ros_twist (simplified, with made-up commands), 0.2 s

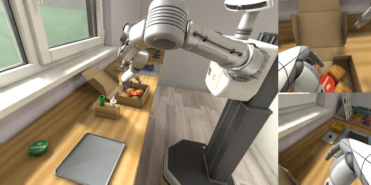R 686 -87 158, 38 15 -91, 19 -98 -8, 53, tips 11 4 134, 16 99 135, 7 47 80, -11 44 71. L 572 56 82, -27 -49 -83, -90 -18 40, 54, tips 11 -4 134, 16 -101 135, 6 -47 81, -11 -43 71. Base. Camera 400 825 468, 15 -86 -48, -98 -21 7

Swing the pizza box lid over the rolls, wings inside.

right_twist: {linear: {x: 0.019, y: -0.059, z: -0.033}, angular: {x: 0.22, y: -0.14, z: 0.65}}
right_gripper: {position: 0.053}
right_thumb: {thumb_x: 0.000, thumb_y: 0.000, thumb_z: 0.000}
right_index: {index_x: 0.000, index_y: 0.000, index_z: 0.000}
right_middle: {middle_x: 0.000, middle_y: 0.000, middle_z: 0.000}
right_ring: {ring_x: 0.000, ring_y: 0.000, ring_z: 0.000}
left_twist: {linear: {x: -0.085, y: -0.008, z: 0.085}, angular: {x: -0.05, y: -0.13, z: 0.39}}
left_gripper: {position: 0.052}
left_thumb: {thumb_x: 0.000, thumb_y: 0.000, thumb_z: 0.000}
left_index: {index_x: -0.003, index_y: 0.006, index_z: -0.003}
left_middle: {middle_x: 0.000, middle_y: 0.000, middle_z: 0.000}
left_ring: {ring_x: 0.000, ring_y: 0.000, ring_z: 0.000}
cmd_vel: {linear: {x: 0.000, y: 0.000}, angular: {z: 0.00}}
